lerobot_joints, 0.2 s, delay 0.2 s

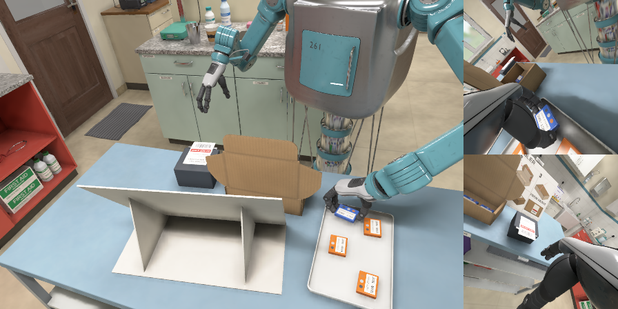R joints 6 35 -2 141 27 -98 28, 382 -279 143, 0 0 -100, 100 0 0, 96, tips 15 -12 123, 21 106 124, 4 106 125. L joints 53 52 -65 79 105 -62 -75, 461 276 27, 0 0 -100, -9 100 0, 48, tips 15 -17 124, 21 -79 126, 4 -79 125. Torso joints 382. Base. Camera 1012 478 676, -52 -59 -62, -69 72 -11
{"right_j1.pos": 6.1, "right_j2.pos": 35.1, "right_j3.pos": -2.2, "right_j4.pos": 140.5, "right_j5.pos": 26.9, "right_j6.pos": -98.0, "right_j7.pos": 27.9, "right_grip.pos": 100, "right_thumb_x.pos": 15.0, "right_thumb_y.pos": -12.0, "right_thumb_z.pos": 123.1, "right_index_x.pos": 21.2, "right_index_y.pos": 105.6, "right_index_z.pos": 124.3, "right_middle_x.pos": 4.0, "right_middle_y.pos": 106.3, "right_middle_z.pos": 125.3, "left_j1.pos": 53.2, "left_j2.pos": 52.5, "left_j3.pos": -65.1, "left_j4.pos": 78.8, "left_j5.pos": 104.6, "left_j6.pos": -62.3, "left_j7.pos": -74.7, "left_grip.pos": 50, "left_thumb_x.pos": 15.3, "left_thumb_y.pos": -16.6, "left_thumb_z.pos": 124.0, "left_index_x.pos": 21.5, "left_index_y.pos": -79.1, "left_index_z.pos": 125.5, "left_middle_x.pos": 4.0, "left_middle_y.pos": -79.4, "left_middle_z.pos": 125.4, "t1.pos": 382.2, "forward.pos": 0.0, "left.pos": 0.0, "turn_left.pos": 0.0}

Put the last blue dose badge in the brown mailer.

{"right_j1.pos": 6.1, "right_j2.pos": 35.1, "right_j3.pos": -2.2, "right_j4.pos": 140.5, "right_j5.pos": 26.9, "right_j6.pos": -98.0, "right_j7.pos": 27.9, "right_grip.pos": 100, "right_thumb_x.pos": 15.0, "right_thumb_y.pos": -12.0, "right_thumb_z.pos": 123.1, "right_index_x.pos": 21.2, "right_index_y.pos": 105.6, "right_index_z.pos": 124.3, "right_middle_x.pos": 4.0, "right_middle_y.pos": 106.3, "right_middle_z.pos": 125.3, "left_j1.pos": 54.7, "left_j2.pos": 61.3, "left_j3.pos": -63.4, "left_j4.pos": 95.0, "left_j5.pos": 99.2, "left_j6.pos": -55.8, "left_j7.pos": -50.4, "left_grip.pos": 34, "left_thumb_x.pos": 16.0, "left_thumb_y.pos": -26.2, "left_thumb_z.pos": 122.6, "left_index_x.pos": 21.3, "left_index_y.pos": -72.1, "left_index_z.pos": 125.1, "left_middle_x.pos": 4.0, "left_middle_y.pos": -75.5, "left_middle_z.pos": 125.0, "t1.pos": 382.3, "forward.pos": 0.0, "left.pos": 0.0, "turn_left.pos": 0.0}
